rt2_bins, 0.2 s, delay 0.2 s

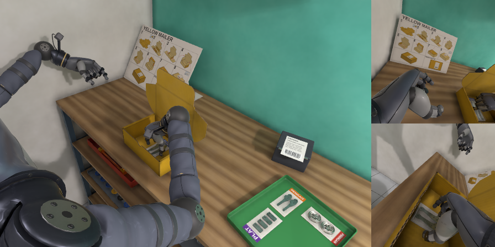R 524 91 840, 0 0 -100, 8 100 0, 42, tips 15 7 124, 15 85 125, 6 44 74, -10 41 66, -21 39 59. L 529 431 988, 9 -83 -55, -98 -17 10, 38, tips 15 -11 124, 15 -83 126, 6 -44 74, -10 -40 66, -21 -39 60. Base. Camera 62 -438 1501, 61 51 -61, 67 -74 6

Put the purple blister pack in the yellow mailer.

0 128 122 158 128 126 126 143 128 128 128 128 128 128 128 128 128 128 128 128 128 128 128 128 128 128 128 128 128 154 128 128 128 128 128 128 128 128 128 128 128 128 128 128 128 128 128 128
